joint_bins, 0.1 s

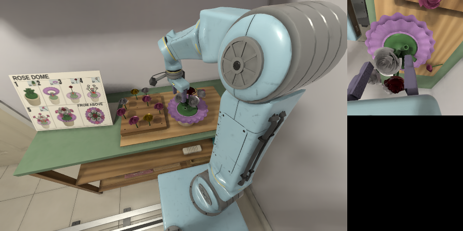R joints -15 6 -3 108 -26 79 60, 443 67 1005, -1 -7 -100, 94 35 -3, 60. Torso joints 386. Camera 15 168 1369, 62 -13 -77, -21 -98 0

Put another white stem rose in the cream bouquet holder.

124 133 131 117 129 134 136 211 128
